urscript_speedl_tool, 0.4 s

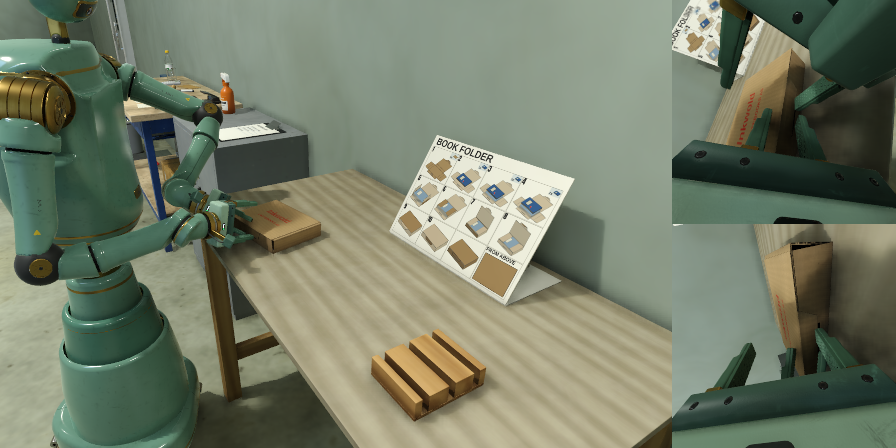R -237 525 1129, 63 25 74, -16 97 -20, 84. L -259 553 1154, 89 42 -17, -46 81 -37, 34. Base. Camera 592, 0 43 90, 100 1 0

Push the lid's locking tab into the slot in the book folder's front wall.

speedl(in_tool([0.001, 0.008, -0.018, 0.00, 0.00, 0.00]), a=5) # right
rq_move(60) # right
speedl(in_tool([0.008, -0.004, 0.000, -0.50, -0.30, -0.42]), a=5) # left
rq_move(195) # left
set_base([0.000, 0.000, 0.000])
